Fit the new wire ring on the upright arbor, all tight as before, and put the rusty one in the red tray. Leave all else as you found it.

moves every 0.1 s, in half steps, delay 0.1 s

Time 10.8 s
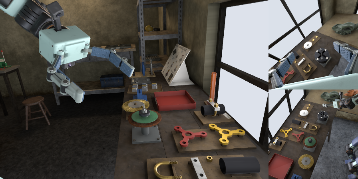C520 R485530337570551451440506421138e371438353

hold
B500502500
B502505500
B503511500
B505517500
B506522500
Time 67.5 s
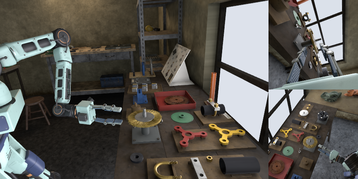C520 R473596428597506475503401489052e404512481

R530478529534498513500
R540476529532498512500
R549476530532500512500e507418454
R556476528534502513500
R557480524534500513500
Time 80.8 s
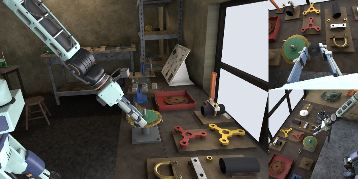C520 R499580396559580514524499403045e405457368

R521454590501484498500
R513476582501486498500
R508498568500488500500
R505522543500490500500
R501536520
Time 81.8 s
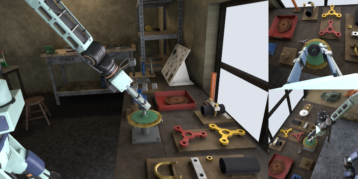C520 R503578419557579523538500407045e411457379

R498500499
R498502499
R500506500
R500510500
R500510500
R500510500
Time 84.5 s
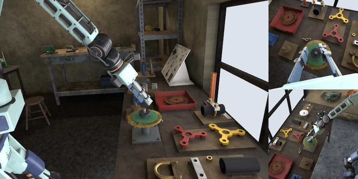C520 R505575422549583527558492419041e411455386

R523508528485468505500e531518525
R523510528485468505500e534522524
R525514529485468505500e535526525
R525516529485468505500e535528525
R524516531485468505500
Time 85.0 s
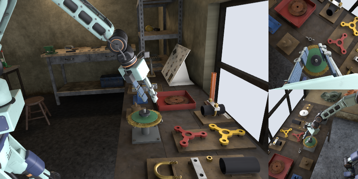C520 R511577429536589527580486441041e419460393

R522518532485468505500
R521520534485468505500
R521520534485470505500
R521522534485470505500
R518524535485468505500
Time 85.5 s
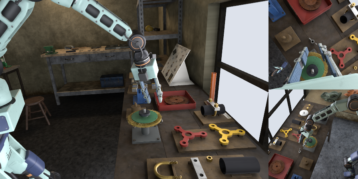C520 R517582438523595523594485470041e430470400

R516528530484468507500
R515530523484468507500
R511534515484470507500
R509536510484470507500
R509538506484470507500
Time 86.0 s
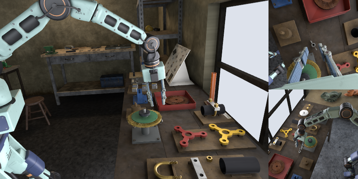C520 R521590445510598514599489502041e439483409

R508540501484470507500
R506542496484468507500
R505540493486470508500
R503524497491482505500
R501510498
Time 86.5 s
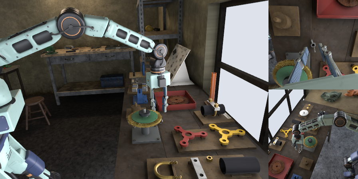C520 R523600445501600502595499531041e445499416

hold
hold
R502526501500504500500
R500550500500508500500
R500554500
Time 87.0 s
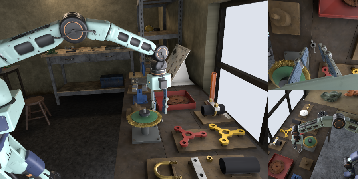C520 R523603445500600500595500532041e446502418

R500536500
R500518500
R500506500
hold
R500500500498500499460
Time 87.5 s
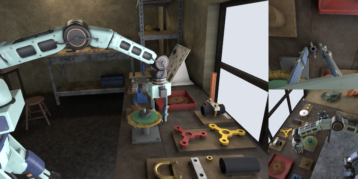C520 R523612445500600500595500530041e447507418

R500500500498500499460
R500500500500500500460
R501500498500500500465
hold
hold
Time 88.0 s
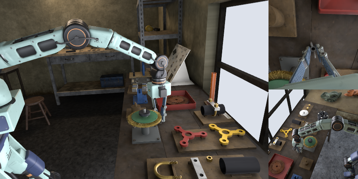C520 R523612445500600499595500530022e447507419

hold
hold
R500474500
R500446500501498498500
R501420498501496498500e489452485
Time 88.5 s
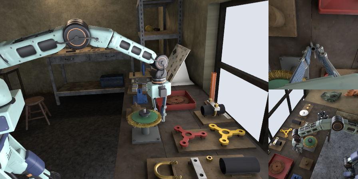C520 R523610445500600499595500530022e447506418

R498406495502494501500
R491402486501494503500
R480406475499492502500
R467418459500492500500
R454430441500492500500
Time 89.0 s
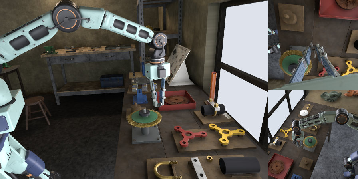C520 R521586441501600500594499535022e442490414

R446448429501492503500
R445464427500492504500
R452480436499494502500
R459494450499494502500
R474516468499494502500e490488477
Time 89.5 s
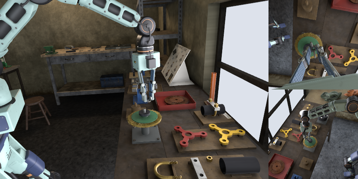C520 R508573424501600500591499542022e429469402

R491534486e503506486
R498528495e506508496
Re503502499
hold
hold
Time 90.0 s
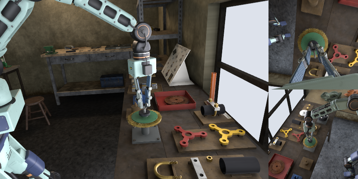C520 R504578419500600500590500544022e429469399

hold
R498502499
R499504497
R501506498
R500508500
R500510500
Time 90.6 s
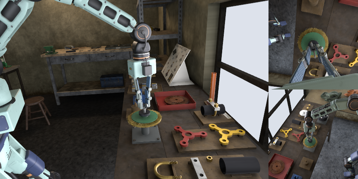C520 R504579419500600500590500544022e429469399

R500510500
R500510500
R500510500
hold
R500500500
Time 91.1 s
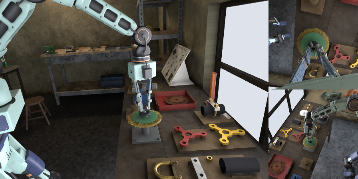C520 R504582419500600500590500544022e430470399

hold
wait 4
R500500500500546500500
R500500500500592500500
R500500500498610499500
R500500500498610499500
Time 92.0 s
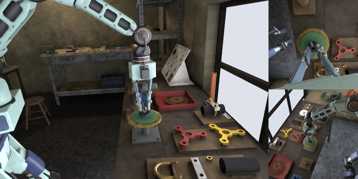C520 R504582419500600500599500512022e429469402

R498500499498612499500e497498529
R498500499500604500512
R498500499500564500500
R500500500500526500500
hold
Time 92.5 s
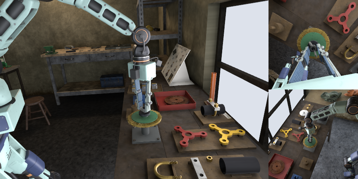C520 R504582419500600500571500430034e428468409

R502496501
R500472500
R503450499
R509456488
R518476481499500502466
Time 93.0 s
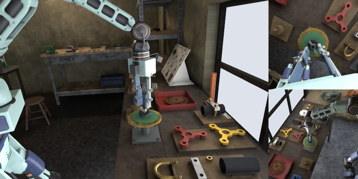C520 R504576419500600500570500428034e427466409

R527494474
R527506474
R519522479
R507534488501498498500
R484526487499492497500
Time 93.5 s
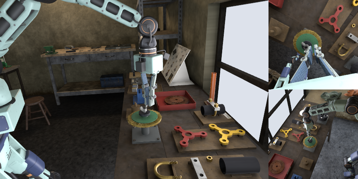C520 R510575413499600500570500428001e430470407

R461510485498486499500
R443498497500482500500
R435500518500482500500
R450500545500482500500
R470500566499482502500e488488515
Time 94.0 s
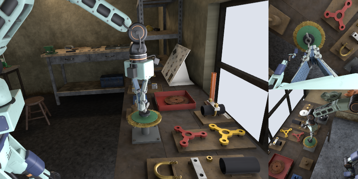C520 R500578412501600500578499437000e424464406

R505500571499482502500e511510517
R535502559501482503500e529530520
R561502537502482501500
R571502506500482500500
R564502469501482498500
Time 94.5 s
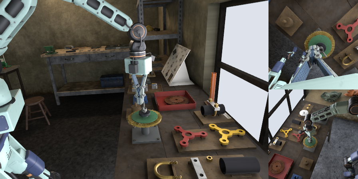C520 R503578427500600499587500452000e427467411

R548502444501482498500
R515500429501482498500
R482500431500482500500
R451500449500484500500
R432500476500484500500
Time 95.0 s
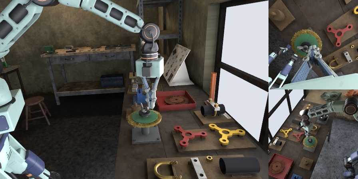C520 R511579414500600500594500467000e432472404

R428500513500482500500
R442500539500482500500e468468505
R469500563499482502500e488488515
R500500571499482502500
R534502562499482502500
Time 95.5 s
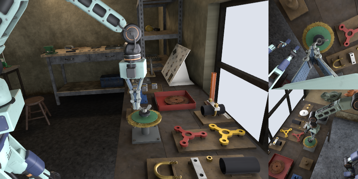C520 R496579418501600500598499483000e423462403

R558502544502482501500
R570502508502482501500
R567500477500482500500
R546500447501482498500
R518502432501482498500
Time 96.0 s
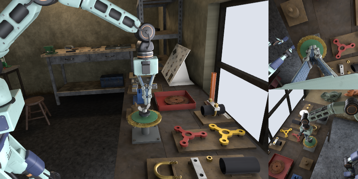C520 R510579425500600500600500500000e432473406

R485500430501482498500
R456500442500482500500
R435500475500482500500
R428500504498482499500e459454490
R440500537498484499500
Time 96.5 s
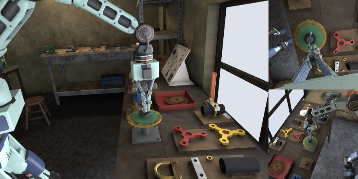C520 R504579411500600500599499517000e428468398

R463500561499482502500
R498500570499482502500
R527502568501482503500
R555502545502482501500
R570502514500482500500
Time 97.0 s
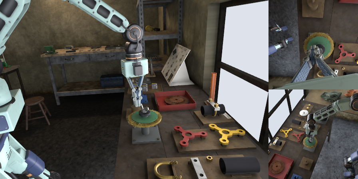C520 R498579425500600500594500533000e426465403

R566500479500482500500
R551502451500484500500
R522502431501484498500
R492500428501482498500e487488452
R458500443501482498500
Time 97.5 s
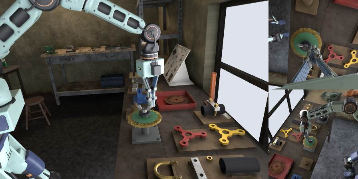C520 R512580419500600500588500548000e434475400

R438500467500482500500
R431500501500482500500
R439498534500482500500
R460500558499482502500
R487500572499482502500
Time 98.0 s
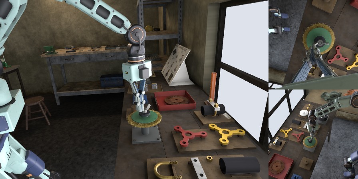C520 R498580413501600500579499562000e425465394

R523502567499482502500
R552502548500482500500
R568502518502482501500
R570502486500482500500
R553502463501484498500e528538477
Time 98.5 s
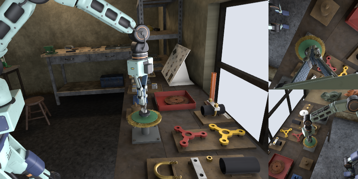C520 R505580427500600500567500574000e431471401

R533500459501484498500
R515498472501490498500
R504500491
hold
hold
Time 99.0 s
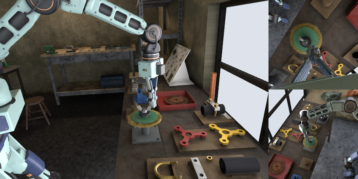C520 R513580420500600500558500581000e435477396

R490482498
R477466498500498500535
R459472495500496500500
R451494494499494502500
R467512496
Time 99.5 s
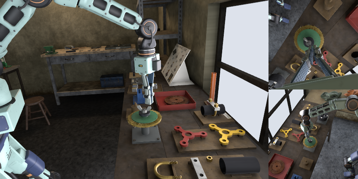C520 R508575420500600500557500582009e431472396

R487520499500498500517
R498516499
R500510500
R502518501
R502530501
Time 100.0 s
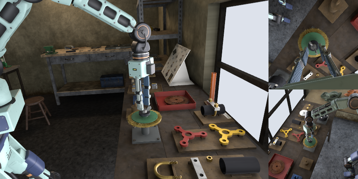C520 R504579419500600500555500583039e429470395

R500524500
hold
hold
R500500500500500500461
hold
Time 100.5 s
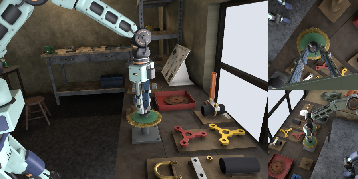C520 R504583419500600500555500583039e431471395

hold
hold
hold
hold
hold
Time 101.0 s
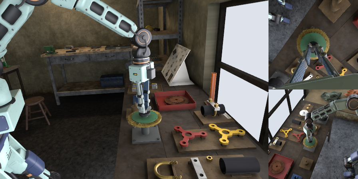C520 R504583419500600500555500583021e431471395

hold
R500500500500524500500
R500500500500546500500
R500500500499556502500
R500500500499556502500e500498511
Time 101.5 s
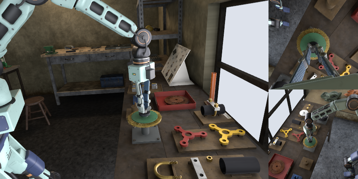C520 R504583419500600500568500573020e430471397

R498500499500556500500
R498500499500556500500
R498500499500556500500
R498500499499556502500
R498500499499554502500
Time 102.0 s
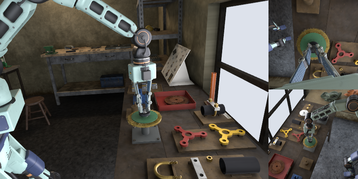C520 R504583419500600501596500528020e430470400

R498500499497556501500
R498500499497556501500
R498500499500554500500
R498500499500556500500e498498510
R500500500500492500500
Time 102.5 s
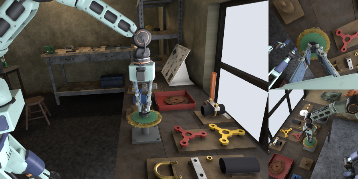C520 R504583419500600500598500478020e430469405

hold
hold
hold
hold
R500500500500498500529
hold
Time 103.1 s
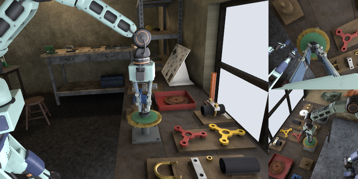C520 R504583419500600500598500481020e430469404

hold
hold
hold
hold
R500494500
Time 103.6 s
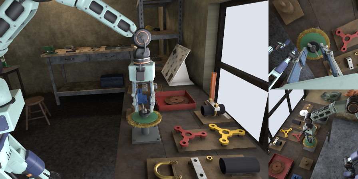C520 R504583419500600500598500482049e430469404

R498462499
R494430500501500498531
R479428498501500486500
R467444498503500471500
R457452496504500463500
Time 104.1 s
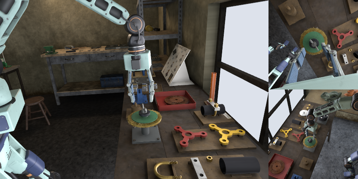C520 R501571419508600501598493482069e422462404

R455452495504500463500
R457454494504500463500
R457456494504500463500
R457458496505500465500
R460462497503500469500
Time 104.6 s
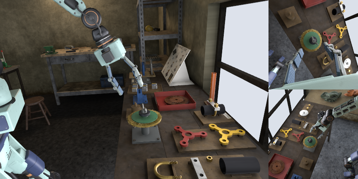C520 R491559418540592504590462481080e393443403

R477478498501500481500
R492492499
hold
hold
hold
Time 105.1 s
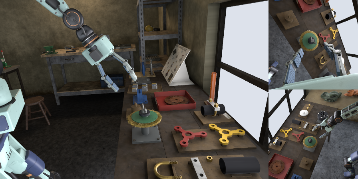C520 R485554417553585505584449480080e381440404

hold
hold
hold
hold
hold
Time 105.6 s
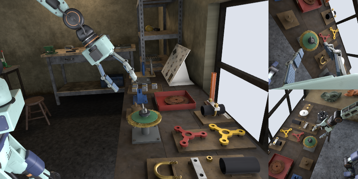C520 R485554417553585505584449480080e381440404

hold
hold
hold
hold
hold
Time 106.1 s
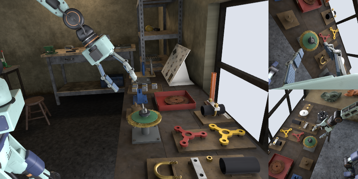C520 R485554417553585505584449480080e381440404

done
